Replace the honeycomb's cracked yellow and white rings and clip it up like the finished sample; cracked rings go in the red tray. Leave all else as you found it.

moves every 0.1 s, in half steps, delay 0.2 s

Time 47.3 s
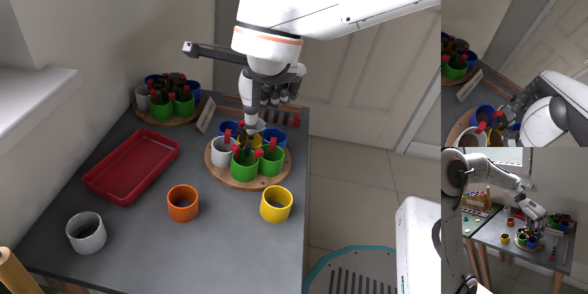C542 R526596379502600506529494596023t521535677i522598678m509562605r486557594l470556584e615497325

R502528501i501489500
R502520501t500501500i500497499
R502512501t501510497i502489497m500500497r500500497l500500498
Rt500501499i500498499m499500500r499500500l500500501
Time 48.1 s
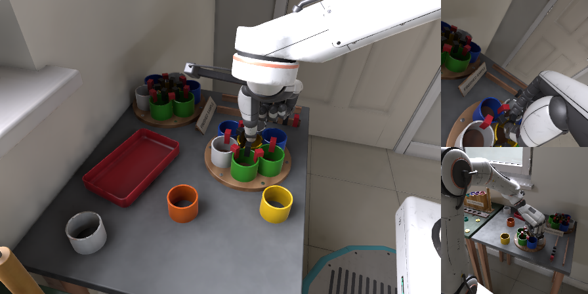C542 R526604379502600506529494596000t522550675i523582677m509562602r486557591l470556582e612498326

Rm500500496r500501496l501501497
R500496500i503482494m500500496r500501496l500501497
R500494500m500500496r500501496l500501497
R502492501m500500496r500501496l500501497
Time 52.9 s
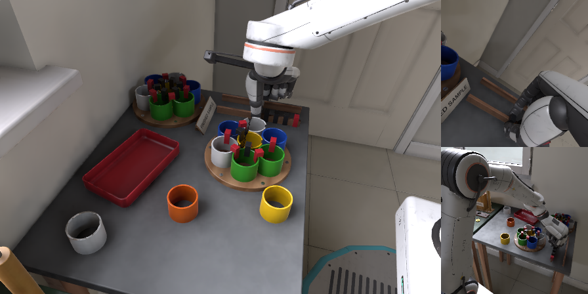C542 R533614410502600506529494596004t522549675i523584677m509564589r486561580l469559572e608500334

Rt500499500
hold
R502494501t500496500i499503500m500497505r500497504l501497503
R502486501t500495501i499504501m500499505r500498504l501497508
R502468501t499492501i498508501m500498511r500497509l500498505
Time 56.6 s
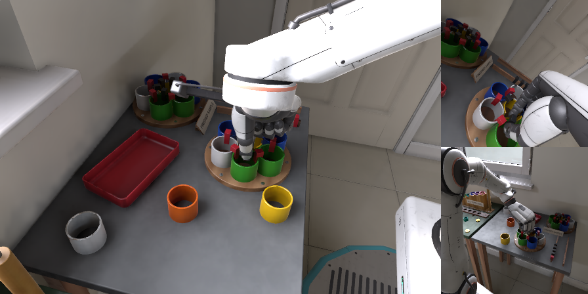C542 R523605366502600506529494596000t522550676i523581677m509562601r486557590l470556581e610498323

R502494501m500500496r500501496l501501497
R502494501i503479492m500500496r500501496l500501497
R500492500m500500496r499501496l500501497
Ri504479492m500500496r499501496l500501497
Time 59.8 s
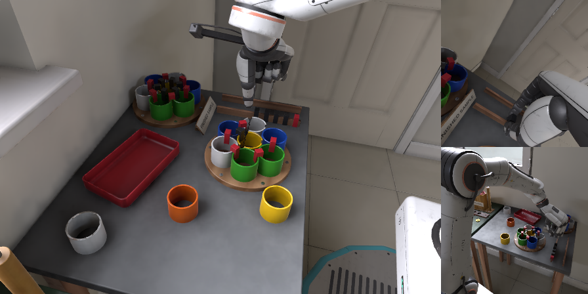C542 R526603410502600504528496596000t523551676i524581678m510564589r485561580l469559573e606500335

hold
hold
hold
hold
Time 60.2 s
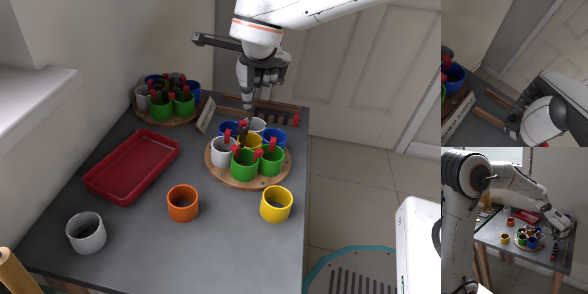C542 R527606412502600505528494596000t523551676i524581678m510564589r485561580l469559573e606501335

R502508501
R503518499
R503528499
R501532498
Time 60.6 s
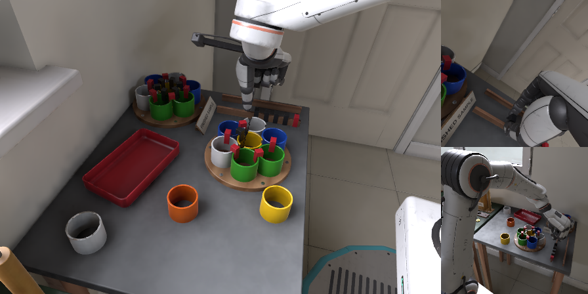C542 R527608412502600505528494596000t523551676i524581678m510564589r485561580l469559573e605501335

R502526501
R502514501t502516495i502484494
Rt501505498i501495498
Rt500499500i500501500
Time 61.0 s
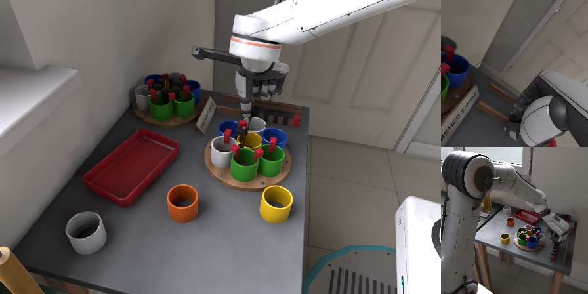C542 R527613412502600505528494596000t523551676i524581678m510564589r485561580l469559573e603502336

Rt500499500i500501500
Rt500498500i500502500
Rt500498500i500502500
Rt500498500
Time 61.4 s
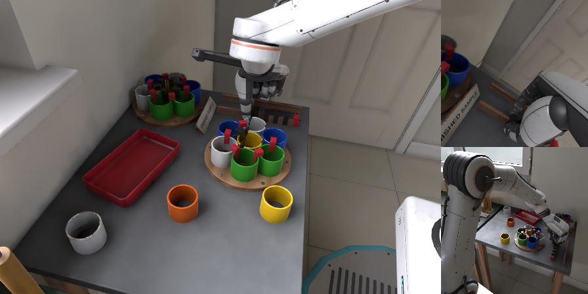C542 R527614412502600506528494596004t522548676i524584678m510564589r485561580l469559573e603502336

Ri499502500m500500501r500500501l500500501
Rt500497500i499503500m500500503r500500504l500500504
R502490501t499496500i498505500m499498510r500498505l501497507
R500478500500502500500m499499507r500497509l501498504
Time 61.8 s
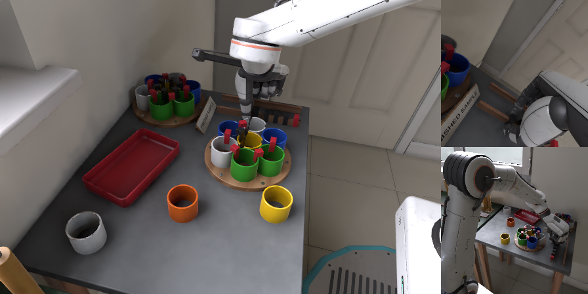C542 R527614412502600506528494596007t522546676i523586678m510564590r485561581l468559574e603502336

R501454498500510500500t500493500i499508500m499499511r500499506l501497507
R501440498500518500500t500492500i500508500r500501505
R498448493500528500500i500506500m500500507r500500503l501498504
R497464484500534500500r500500503l501500502
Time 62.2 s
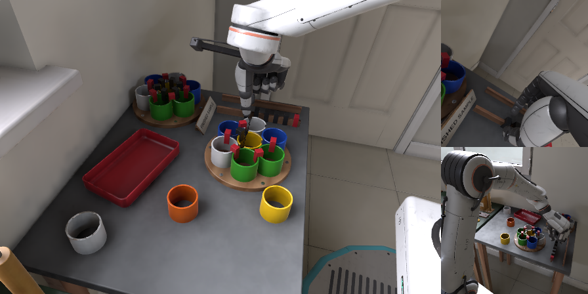C542 R527603412502600506537494593020t522538676i522596678m509562603r486559590l469556583e604501335

R496472475500536500500m500500502r500499502
R494470468500536500500i499500500r500499502
R491472463499538497500l500500501
R492476461499538497500r500499501
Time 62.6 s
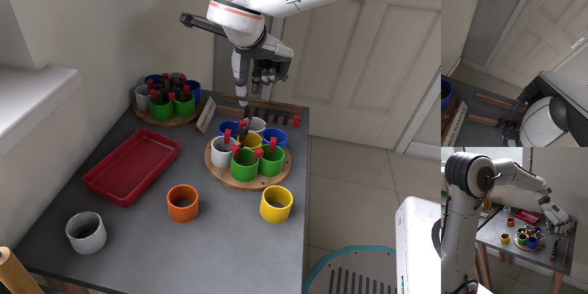C542 R525598407502600505558494581022t521536676i522598678m509562605r486558593l470555584e600503336

R491484459498536499500
R492490455498536499500
R490496454498538499500
R489500452498538499500
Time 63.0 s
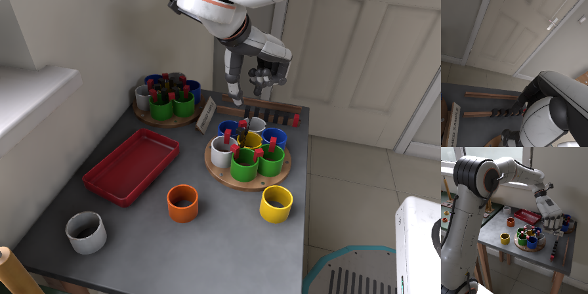C542 R523594396504600504580494560023t521536676i521598678m509562605r486557594l469555585e593506336

R491502452498536499500
R492502455498536499500
R493508464498538499500
R494514475498534499500
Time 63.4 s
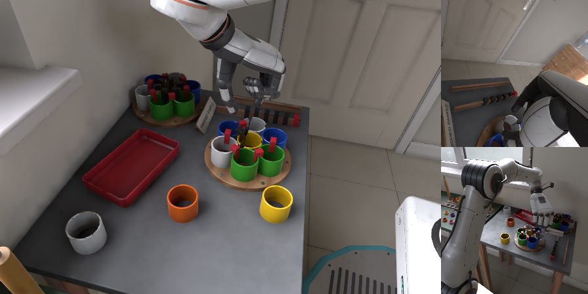C542 R521594388505600503592494539023t521536676i521598678m509562605r486557594l469555585e586511337

R498510487498520499500
R502502494498508499500
hold
R502500501
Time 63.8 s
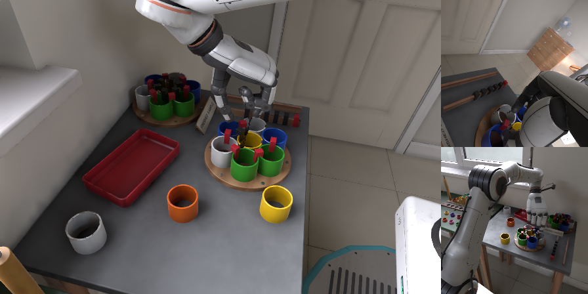C542 R520596384506600502597494523023t521536676i521598678m509562605r486557594l469555585e582514339

R502502501t500501501i500497500
R502516501t500507500i500491500
R504530499t500511500i501488500
R504534499t500503499i500497499
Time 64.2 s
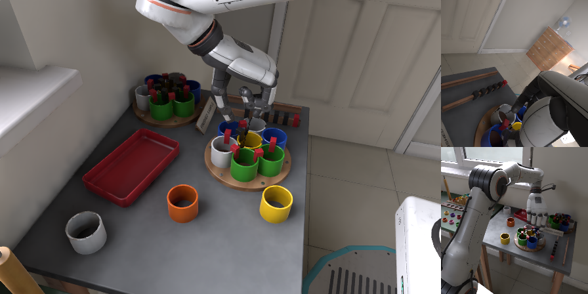C542 R520598384506600501597494523017t522539677i522593678m509562605r486557594l469555585e581514339

R503528499t501510498i501491497m500500498r500500498l501501498
R501518498t500501500i500497500m500500501r500500501l501500500
R503510499i500499501r500500501
R502504501t499500501i499501501m500500501r500500501
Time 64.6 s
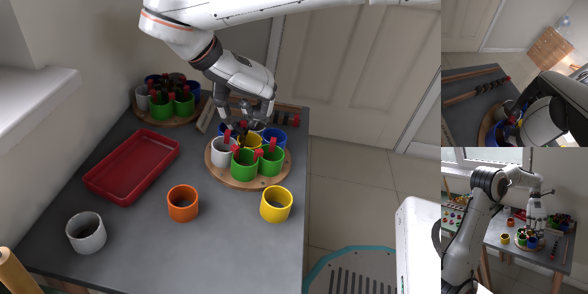C542 R520604384506600501597494523005t522547676i523585677m509562605r486557593l470556584e580515339

Rt500501500i500498500
Rt501511497i502489497m500500496r500500497l500501497
Rt500503500i500497500m500501500r500499500l500501500
Rt499497501i499501501m500500501r500500501l500500501
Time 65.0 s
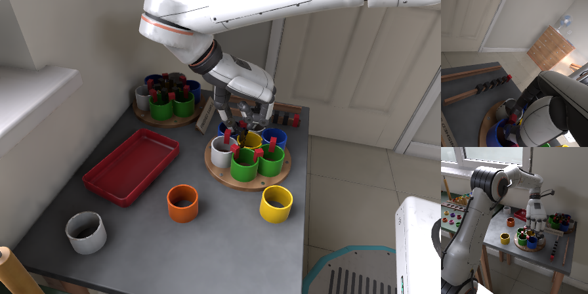C542 R520605384506600501597494523003t522548676i523583677m509562605r486557593l470556584e580515339

Rt500505499i500495498m500500501r500501500l501500500
Rt501515495i502485494m500500495r500500496l501500496
Rt502523492i504477491m500499495r500500496
R502496501t502522493i504480493m500500495r500500496l501501496
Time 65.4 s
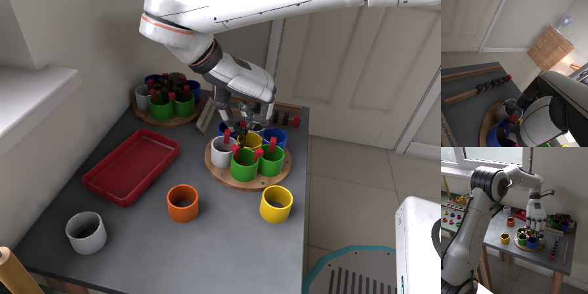C542 R521605384506600501597494523001t522550676i523581677m509562602r486557591l470556582e580515339

R502494501m500500496r500500496l501501496
R502494501m500500496r500501496
R502494501i502480492m500500496r500501496l500501497
R503494499m500500496r500501496l500501497
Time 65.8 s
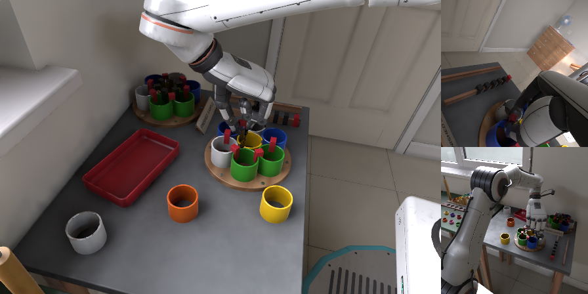C542 R521604384506600501597494523000t522551676i524581677m509562598r486557587l470557578e580515339

R503494499m500500496r500501496l500501497
R502494501m500500496r499501496l500501497
R502492501m500500496l500501497
Rm500501497r499502498
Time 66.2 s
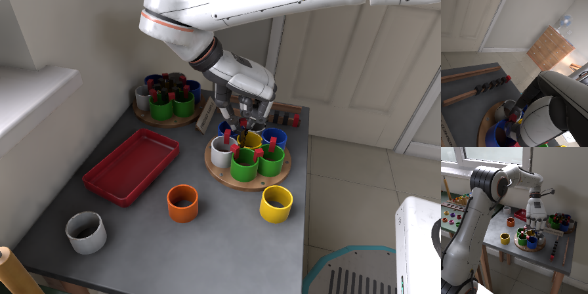C542 R521603384506600501597494523000t521550676i523581677m509562592r486558581l469559574e581515339

R502494501
R502494501m500501498r500502499
R502494501
R503494499
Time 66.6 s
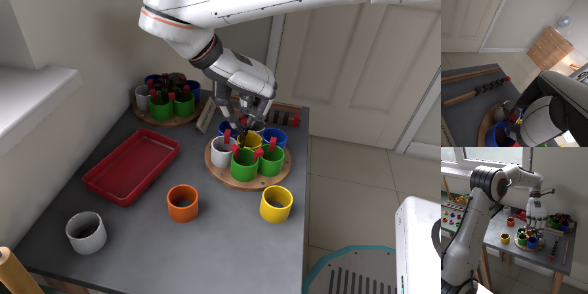C542 R521602384506600501597494523000t521550676i523581677m509563590r486560580l469559572e581515339

R503492499
hold
R500494500
R500494500
